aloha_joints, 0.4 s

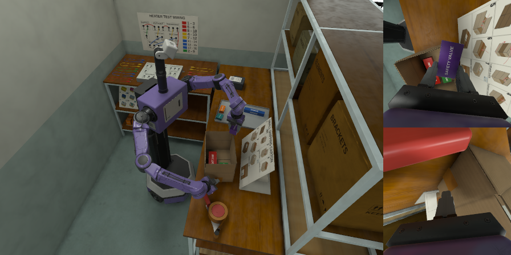R joints 71 48 105 64 -26 -81 -39, 631 -219 81, 12 80 -59, -91 33 25, 0. L joints 114 8 82 56 -22 -133 13, 573 57 282, -2 11 -99, 99 12 0, 45. Torso joints 788. Base. Camera 927 -859 1276, -42 56 -72, 81 59 -1
[1.995, 0.147, 1.437, 0.978, -0.385, -2.327, 0.230, 0.47, 1.236, 0.836, 1.834, 1.114, -0.449, -1.407, -0.676, 0.00, 0.788, 0.000, 0.000, 0.000]

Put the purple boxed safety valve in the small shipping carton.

[2.002, -0.152, 1.326, 0.642, -0.251, -2.319, 0.537, 0.41, 1.237, 0.836, 1.834, 1.116, -0.450, -1.406, -0.675, 0.00, 0.788, 0.000, 0.000, 0.000]
